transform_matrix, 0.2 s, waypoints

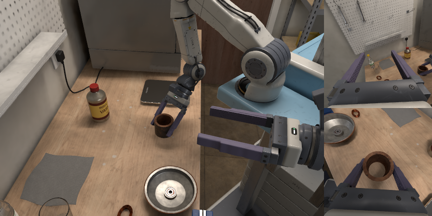R 485 -401 59, 70 8 -71, 12 -99 0, 72. L 639 -62 446, 50 -86 -7, -86 -49 -17, 80. Camera 901 136 775, -46 -58 -67, -78 62 -1
right matrix: 0.702 0.121 0.702 0.485 0.087 -0.993 0.084 -0.401 0.707 0.002 -0.707 0.059; gripper: 0.072
left matrix: -0.114 -0.857 0.503 0.639 -0.146 -0.487 -0.861 -0.062 0.983 -0.172 -0.070 0.446; gripper: 0.080

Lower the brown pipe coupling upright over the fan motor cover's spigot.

right matrix: 0.675 0.288 0.679 0.532 0.202 -0.958 0.205 -0.359 0.709 -0.002 -0.705 0.079; gripper: 0.062
left matrix: -0.114 -0.857 0.503 0.638 -0.146 -0.486 -0.862 -0.062 0.983 -0.172 -0.070 0.446
